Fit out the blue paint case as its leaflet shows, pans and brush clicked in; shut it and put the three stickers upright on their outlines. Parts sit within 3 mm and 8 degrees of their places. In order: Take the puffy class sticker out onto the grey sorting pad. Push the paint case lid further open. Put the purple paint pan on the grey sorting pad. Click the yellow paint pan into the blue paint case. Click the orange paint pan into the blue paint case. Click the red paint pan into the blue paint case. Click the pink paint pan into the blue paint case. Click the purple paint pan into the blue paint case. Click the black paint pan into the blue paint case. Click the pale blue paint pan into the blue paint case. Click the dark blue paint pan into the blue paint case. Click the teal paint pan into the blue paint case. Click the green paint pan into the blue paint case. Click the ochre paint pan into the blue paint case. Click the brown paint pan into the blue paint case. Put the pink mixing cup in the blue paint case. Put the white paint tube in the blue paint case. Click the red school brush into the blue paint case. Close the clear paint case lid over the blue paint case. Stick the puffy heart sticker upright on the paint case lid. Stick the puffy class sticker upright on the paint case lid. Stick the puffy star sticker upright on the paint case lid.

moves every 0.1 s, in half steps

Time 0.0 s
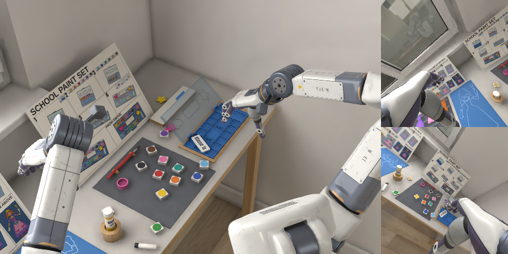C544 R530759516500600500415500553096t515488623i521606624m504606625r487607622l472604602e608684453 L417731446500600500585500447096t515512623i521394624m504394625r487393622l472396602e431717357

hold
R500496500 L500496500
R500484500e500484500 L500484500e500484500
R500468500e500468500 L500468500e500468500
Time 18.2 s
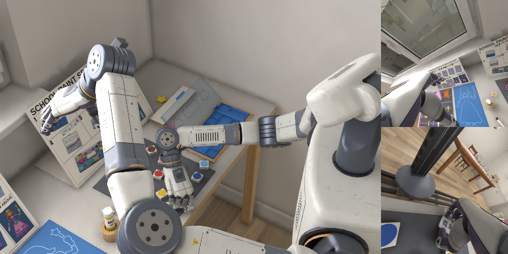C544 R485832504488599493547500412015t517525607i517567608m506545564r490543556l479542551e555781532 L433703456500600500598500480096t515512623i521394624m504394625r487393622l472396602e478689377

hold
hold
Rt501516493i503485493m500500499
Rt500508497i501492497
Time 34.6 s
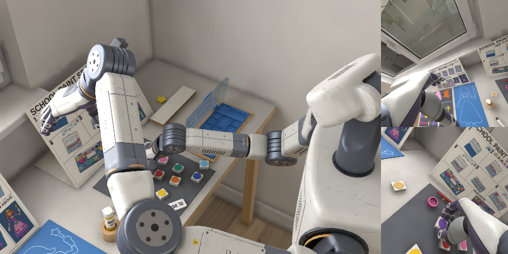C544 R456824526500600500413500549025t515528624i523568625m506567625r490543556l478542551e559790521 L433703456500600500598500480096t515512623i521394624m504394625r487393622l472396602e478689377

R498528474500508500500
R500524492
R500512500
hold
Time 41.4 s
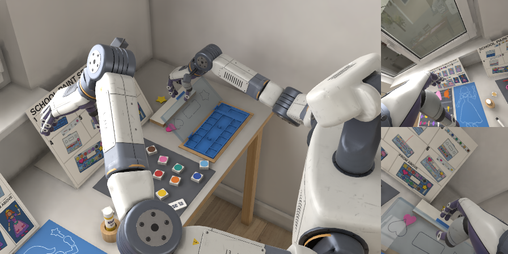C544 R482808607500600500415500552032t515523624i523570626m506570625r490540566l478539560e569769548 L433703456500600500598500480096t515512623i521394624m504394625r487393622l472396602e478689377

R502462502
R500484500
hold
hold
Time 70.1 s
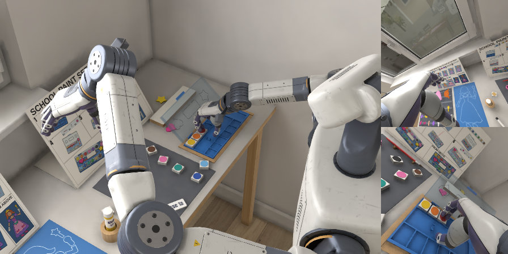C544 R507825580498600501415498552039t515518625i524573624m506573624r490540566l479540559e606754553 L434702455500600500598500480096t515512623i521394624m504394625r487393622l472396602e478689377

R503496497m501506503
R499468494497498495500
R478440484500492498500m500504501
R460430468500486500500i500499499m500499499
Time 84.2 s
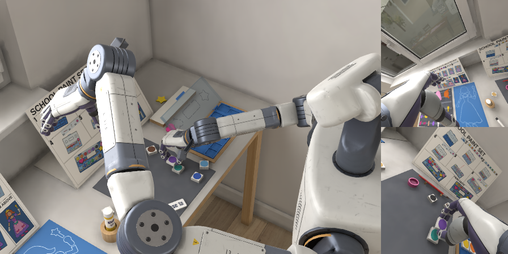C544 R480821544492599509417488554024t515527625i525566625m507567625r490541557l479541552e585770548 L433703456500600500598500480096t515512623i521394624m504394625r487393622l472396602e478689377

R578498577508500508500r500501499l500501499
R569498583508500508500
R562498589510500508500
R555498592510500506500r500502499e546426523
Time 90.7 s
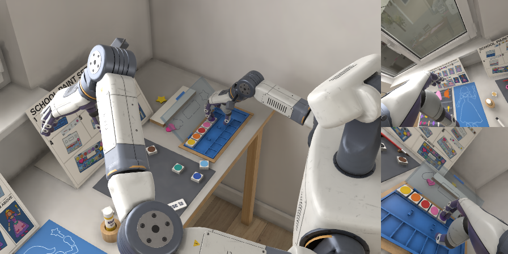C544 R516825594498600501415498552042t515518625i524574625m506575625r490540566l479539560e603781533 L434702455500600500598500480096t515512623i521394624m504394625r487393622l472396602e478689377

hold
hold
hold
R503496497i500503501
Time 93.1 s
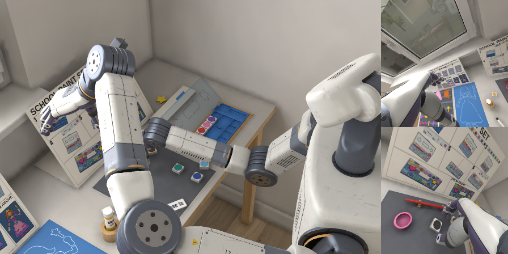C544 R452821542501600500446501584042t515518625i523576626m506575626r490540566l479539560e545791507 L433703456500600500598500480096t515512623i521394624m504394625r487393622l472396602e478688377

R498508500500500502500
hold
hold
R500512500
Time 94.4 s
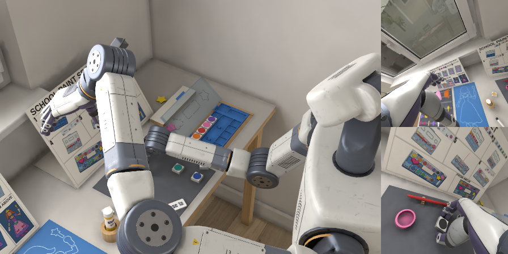C544 R451828542500600500446500584037t515520625i524572626m506572626r490540566l479539560e546792506 L433703456500600500598500480096t515512623i521394624m504394625r487393622l472396602e478689377

Rt500505500i500494500m500494500
Rt499505500i500494500m500494500
Rt499505500i500494500m500494500
Rt500505500i500494500m500494500
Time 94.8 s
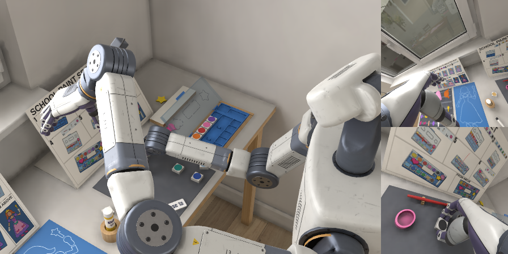C544 R451828542500600500446500584027t515524625i524566626m506566626r490540566l479539560e546792506 L433703456500600500598500480096t515512623i521394624m504394625r487393622l472396602e478689377

Rt501505499i500497499m500497499
Rt501513497i499494498m500495497r500500498l500501498
Rt502521494i499491497m500492496r500500497l501500497
Rt502522494m499491496r500500497l501501497
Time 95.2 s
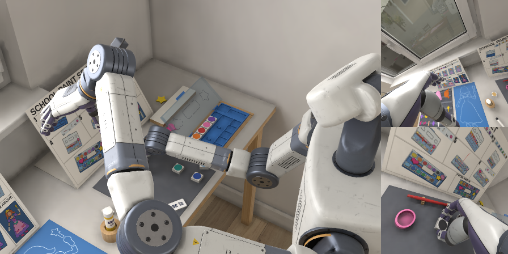C544 R451828542500600500446500584025t515525625i524565626m507565626r490540564l479539557e546792506 L433703456500600500598500480096t515512623i521394624m504394625r487393622l472396602e478689377

R502490502t502522494i499489497m499489496r500500497l501501497
R507474503r500500497
R527466511504496501500r500500497l500500498
R556472523507492503500i498489497r500500497l500500498
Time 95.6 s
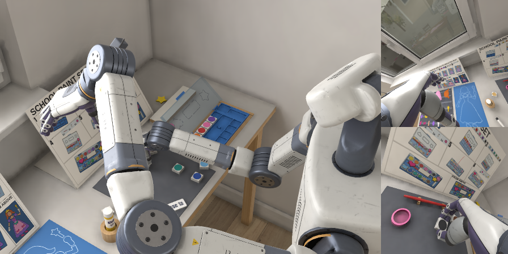C544 R455823544500600502444498583024t515525625i524565626m506565625r490540560l479540554e548792507 L433703456500600500598500480096t515512623i521394624m504394625r487393622l472396602e478689377

R581482535507490503500e588518536
R597490540509488504500t502522493r500501497l500501498
R602496543509486504500
R601498541509486504500
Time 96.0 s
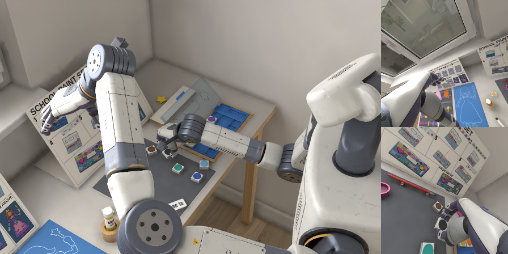C544 R476821552496600508437491577024t515526624i524565626m506565626r491541557l479541552e570796514 L433703456500600500598500480096t515512623i521394624m504394625r487393622l472396602e478689377

R602498543509488504500r499501499l500501499
R604498545509488504500
R596498555509486504500
R586498567510484506500r500502499
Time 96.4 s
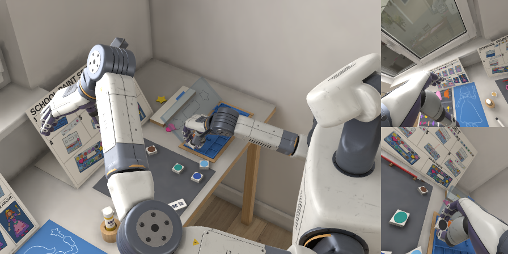C544 R497820563491599515430483569024t515526624i524565626m506565626r490542556l478542551e595792519 L433703456500600500598500480096t515512623i521394624m504394625r487393622l472396602e478689377

R571498583510484508500
R555498594510486508500e569446544
R546498600511486506500
R541498602510484508500
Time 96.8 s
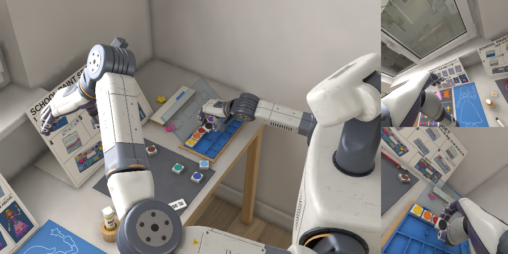C544 R508820583484596521424475559024t515526624i524565626m506565626r490543556l478542551e611781528 L433703456500600500598500480096t515512623i521394624m504394625r487393622l472396602e478688377

R538500600510484508500
R538502598510486508500
R530508580508490507500
R520516555505494505500
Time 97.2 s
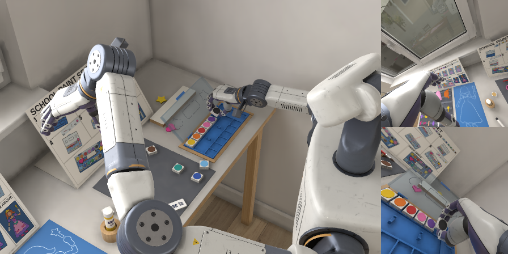C544 R515821602477594525420467550024t515526624i524565626m506565626r490543556l478542551e616768539 L433703456500600500598500480096t515512623i521394624m504394625r487393622l472396602e478689377

R510518528503496503500
R504510509
hold
hold
R500500500
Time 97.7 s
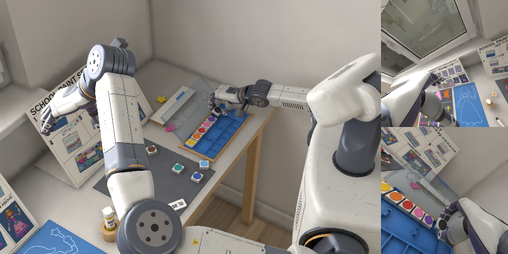C544 R516823604475594525420466549024t515526624i524565626m506565626r490543556l478542551e616765541 L433703456500600500598500480096t515512623i521394624m504394625r487393622l472396602e478689377

R500504500
R500510498500498500500
R500514498
R500516500
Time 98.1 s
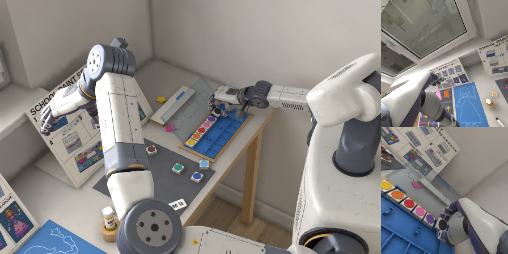C544 R516824604475594525419466548024t515526624i524565626m506565626r490543556l478542551e616765542 L433703456500600500598500480096t515512623i521394624m504394625r487393622l472396602e478689377

R500512498
R500506498
R502502498
R502502498
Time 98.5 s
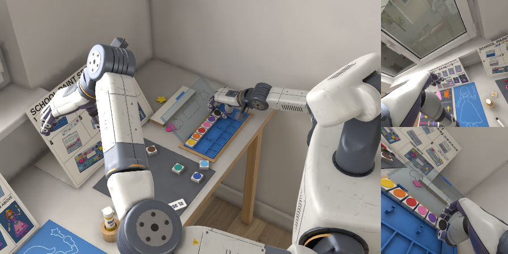C544 R515826604475594525419466548024t515526624i524565626m506565626r490543556l478542551e616766541 L433703456500600500598500480096t515512623i521394624m504394625r487393622l472396602e478689377

R501502496
hold
hold
Rt502516496i499491497m500491497
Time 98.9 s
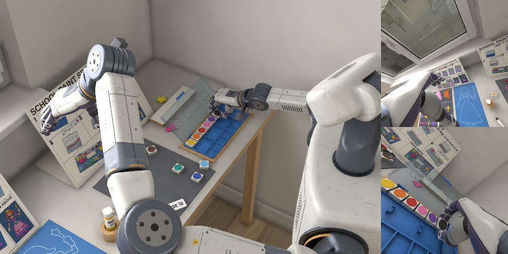C544 R515826604475594525419465548024t515526624i524566626m506566626r490543556l478542551e616766541 L433703456500600500598500480096t515512623i521394624m504394625r487393622l472396602e478689377

Rt501505499i500497499m500497499
Rt500499500i500501500m500501500
Rt500497500i500503500m500503500
Rt500495500i500505500m500504500
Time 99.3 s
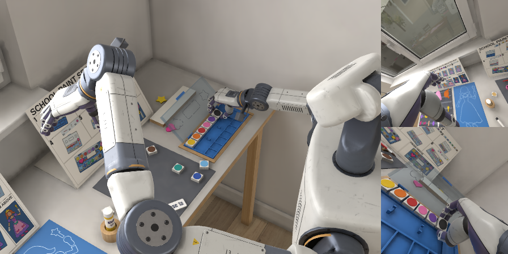C544 R516826603475594525419466548029t515525624i524569626m506569626r490543556l478542551e616767541 L433703456500600500598500480096t515512623i521394624m504394625r487393622l472396602e478689377

Rt500490500i500510499m500509499r500498503l501498502
Rt501489500i500507499r500499503l500499502
Rt501490500i500503500m500504500r500498506l500498505
R502502502499500496500t501492500r500499504l500499504
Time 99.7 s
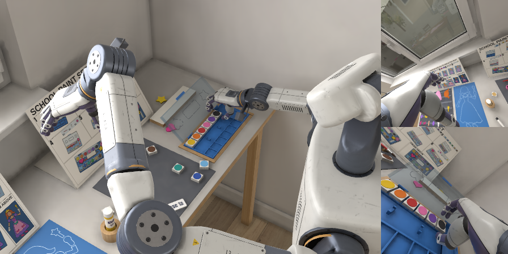C544 R516826603475594525419466548043t515518624i524576625m506576626r490541561l478540555e616766541 L433703456500600500598500480096t515512623i521394624m504394625r487393622l472396602e478689377

R506500501492500490500t501493500m500499500
R512498497482500483500i500499500r500500502l500500502
R512494497477500478500t500496501r500500502
R512490497476498476500t500503501r500500502l500500502
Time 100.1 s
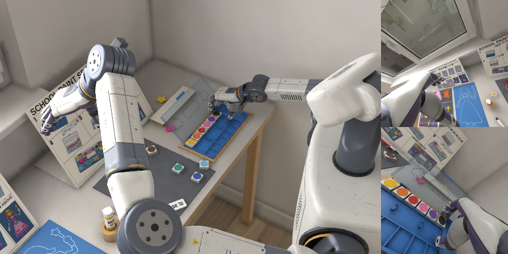C544 R518825602488598512416483552049t515512624i524575626m506576625r490541564l478540558e615757548 L433703456500600500598500480096t515512623i521394624m504394625r487393622l472396602e478689377

R512490497476498476500t500506501r500500502
R512494497479500478500l501500501
R508504498487500486500t499503500r500500501l501500501e482468520
R502514500r500499501e488490509
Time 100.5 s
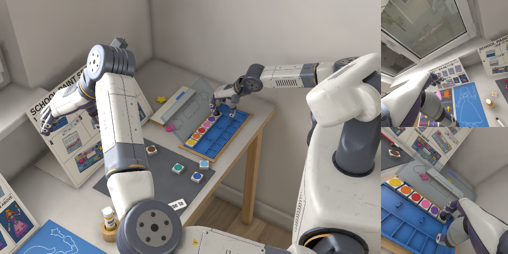C544 R521825602499600500415499552042t515518625i524575625m506575625r490541565l479539559e610746555 L433703456500600500598500480096t515512623i521394624m504394625r487393622l472396602e478689377

R500520500
R502526500
R504526499
Ri500503500
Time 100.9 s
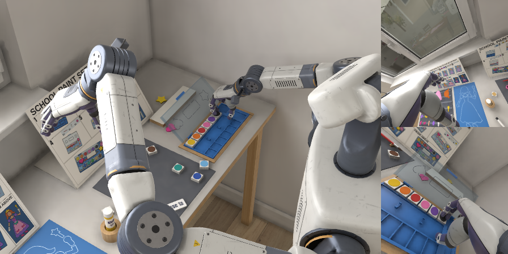C544 R520825602498600501415498552040t515518625i523573625m506573624r490540566l479539559e609746555 L434702455500600500598500480096t515512623i521394624m504394625r487393622l472396602e478688377

Ri500504501m500503502
hold
R505518497i501505502m501504502
R505494497m501505502
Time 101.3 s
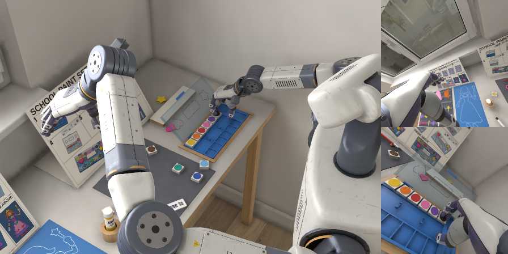C544 R520825602498600501415498552041t515518625i523574626m506575625r490540566l479539559e609746555 L434702455500600500598500480096t515512623i521394624m504394625r487393622l472396602e478689377

R502468489497498495500i501505501
R487456460500488498500
R477460423500478500500i500499499m500499499
R472480402500474500500i500498499m500498499
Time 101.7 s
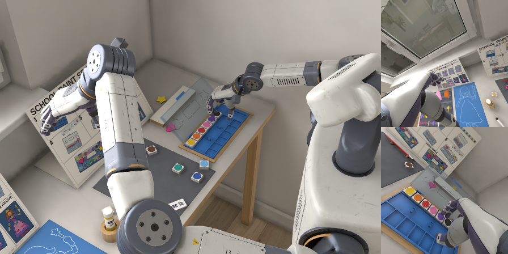C544 R517818590499600500410499543043t515518625i524577626m507577626r490540566l479539559e613744555 L433702456500600500598500480096t515512623i521394624m504394625r487393622l472396602e478689377

R469492396500472500500
R469502396498472498500i500499500m500499500e495492505
R467502395498472498500e486492509
R466500393500470500500e480492511
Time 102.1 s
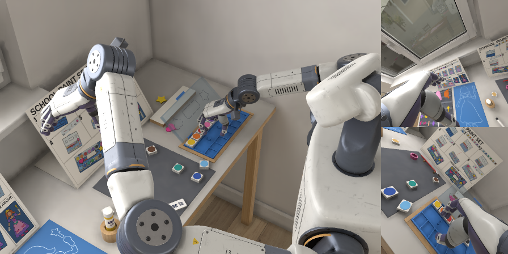C544 R510818568500600500403500523042t515518625i524575625m507576626r490540566l479539559e612743555 L433703456500600500598500480096t515512623i521394624m504394625r487393622l472396602e478689377

R468498392500470500500
R470502398498472500500
R472506408498474500500
R480520437498482500500
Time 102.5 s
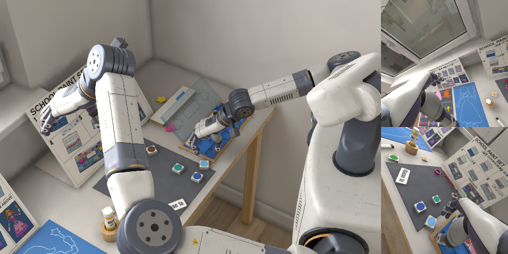C544 R504818547500600500400500503042t515518625i524575625m507576626r490540566l479539559e606743557 L433703456500600500598500480096t515512623i521394624m504394625r487393622l472396602e478688377

R490530465498490500500
R497526484
hold
hold
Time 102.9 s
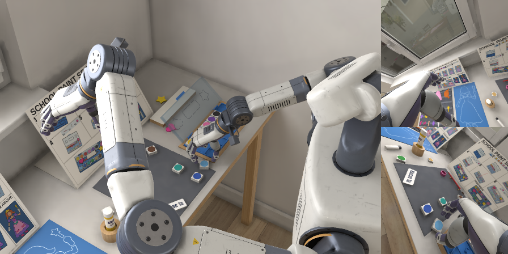C544 R504823544500600500400500501042t515518625i524575625m507576626r490540566l479539559e605747557 L433703456500600500598500480096t515512623i521394624m504394625r487393622l472396602e478688377

hold
R500510502
R498522500500502502500
R498526500
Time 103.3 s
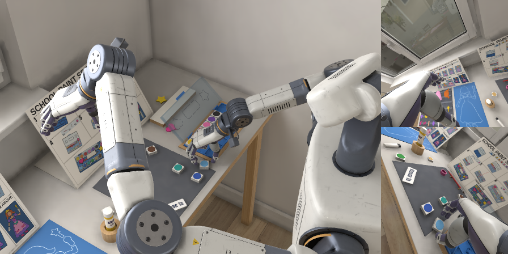C544 R503826544500600500400500502042t515518625i524575625m507576626r490540566l479539559e605749556 L433703456500600500598500480096t515512623i521394624m504394625r487393622l472396602e478688377

R500524498
R500512500
hold
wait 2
R500502500t500506500i500495500m500494500
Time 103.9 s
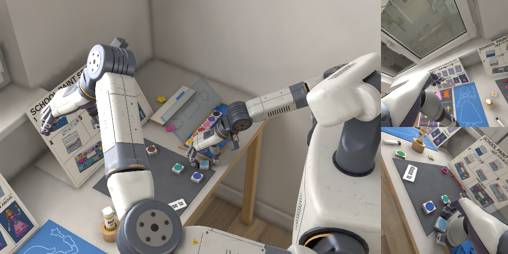C544 R503828544499600500400499502042t515518625i524575625m507576626r490540566l479539559e605752555 L433703456500600500598500480096t515512623i521394624m504394625r487393622l472396602e478688377

hold
Rt500506500i500495500m500494500
Rt500505500i500495500m500494500
Rt500505500i500495500m500494500
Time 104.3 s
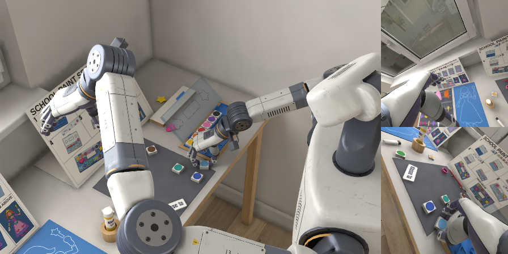C544 R503828544500600500400500502029t515525625i524569625m507568626r490540566l479539559e605752554 L433703456500600500598500480096t515512623i521394624m504394625r487393622l472396602e478688377

Rt500501500i500495500m500497500
Rt500506499i499498500m500497499
Rt501514496i499496498m499494497r500501498l500500498
Rt502522493i499492497m499491496r500500497
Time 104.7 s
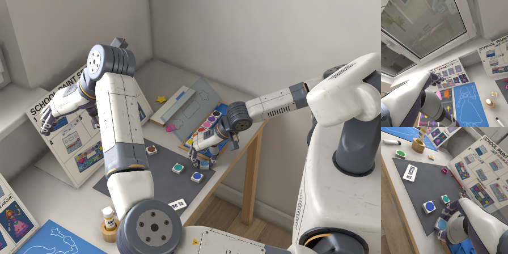C544 R503828544499600500400499502026t515526625i524567626m507567626r490540565l479539559e605752554 L433703456500600500598500480096t515512623i521394624m504394625r487393622l472396602e478688377

Rt502522493i499491497m499490496r500500497l501500497
R500490500500502500500i499490498m500489496r500500497
R500476502502504500500r500500497l501501498
R504468507502512502500r500500497l500500498
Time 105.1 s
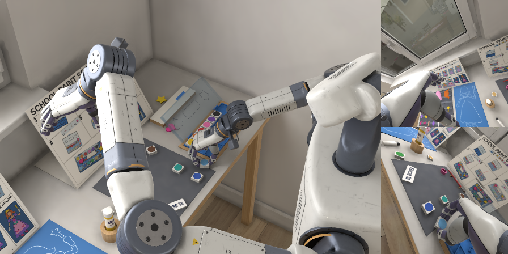C544 R503826545500600500400500503024t515527624i524567625m507567625r490540562l479540556e605751555 L433703456500600500598500480096t515512623i521394624m504394625r487393622l472396602e478688377

R507470515503520505500
R513480522505528505500i498490497r500500497l500500498
R515488530507532505500
R513494532508534507500r500501498l500501498
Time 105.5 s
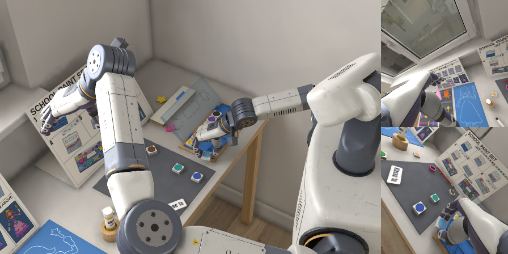C544 R506821549496600504402496522024t515527624i524567625m507567625r490540558l479540553e611755550 L433703456500600500598500480096t515512623i521394624m504394625r487393622l472396602e478688377

R513496532508534507500
R515498530509534504500
R515500530509532504500r499501499l500501499
R509506525507526505500
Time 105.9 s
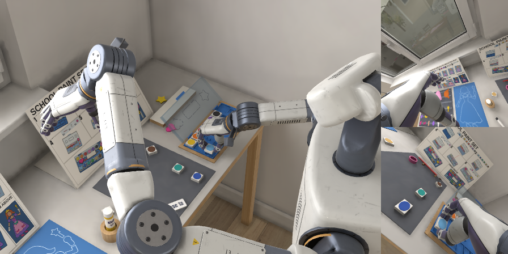C544 R509820556494599511411490545024t515527624i523567625m507567625r490541557l478541552e616766541 L433703456500600500598500480096t515512623i521394624m504394625r487393622l472396602e478688377

R505518515505516503500
R504520507504510499500r500501499
R503512503502504500500
hold
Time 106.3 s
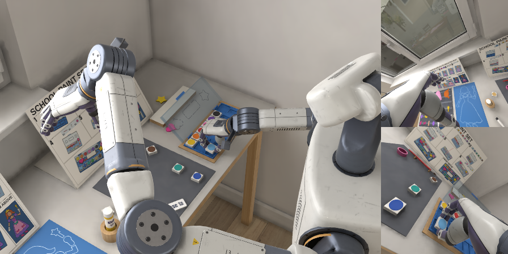C544 R509823558494599514415488552024t515527624i523567625m507567625r490542556l478542551e616770537 L433703456500600500598500480096t515512623i521394624m504394625r487393622l472396602e478688377

hold
hold
R498506498
R498512498
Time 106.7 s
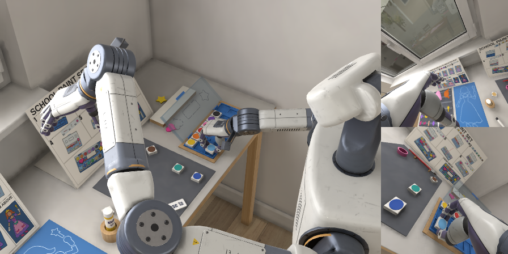C544 R509824558494599514415488552024t515527624i523567625m507567625r490542556l478542551e616771537 L433703456500600500598500480096t515512623i521394624m504394625r487393622l472396602e478688377

R498514498
R500514498e499498504
Re501498504
R502504500500498500500
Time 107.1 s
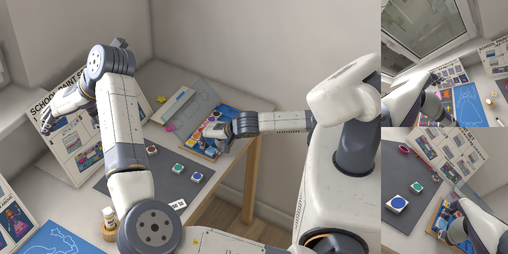C544 R509827558494599514415488552024t515527624i523567625m507567625r490542556l478542551e616771537 L433703456500600500598500480096t515512623i521394624m504394625r487393622l472396602e478689377

R502502498
R501500496
hold
hold
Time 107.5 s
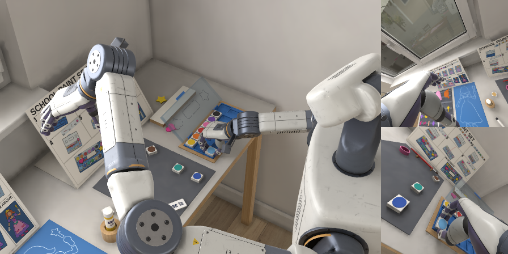C544 R509827558494599514415487551024t514527624i523567625m507567625r490542556l478542551e616771537 L433703456500600500598500480096t515512623i521394624m504394625r487393622l472396602e478689377

Rt501515496i499492498m499492497r500501500
Rt500505499i500497499m500497499
Rt500499500i500501500m500501500r500499500
Rt500497500i500503500m500503500r500499500
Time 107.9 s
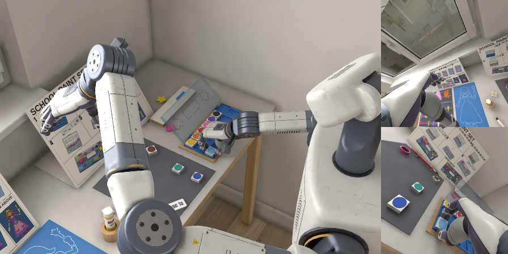C544 R509827558494599514415487551028t514526624i524569625m507569626r490542556l478542551e616771537 L433703456500600500598500480096t515512623i521394624m504394625r487393622l472396602e478689377

Rt501495500i500505500m500505500
Rt501492500i500508500m500508500r500500503l500499501
Rt501494500i500505500m500506500r500499504l501498505
Ri500502500m500502500r500499507l500499504
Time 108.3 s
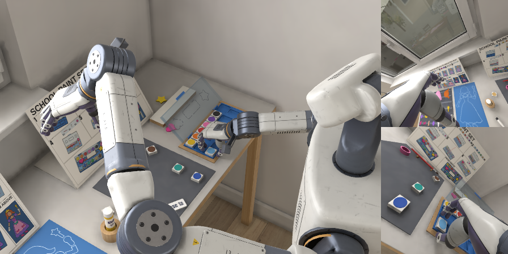C544 R509827557494599514415488551042t515519624i524576625m507576626r490541560l479540554e616771537 L433703456500600500598500480096t515512623i521394624m504394625r487393622l472396602e478689377

R500500500498500498500l500499502
R502490500493500495500r500500504l500500502
R508480498486500493500
R521482491482500494500r500500502
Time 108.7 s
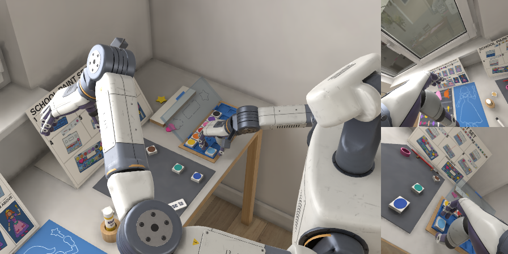C544 R511824557497600507415494552042t515518624i524576625m507575626r490541565l478540557e616768540 L433703456500600500598500480096t515512623i521394624m504394625r487393622l472396602e478689377

R532492487482500494500l500500502
R526506488489500494500
R509518496
R500524500
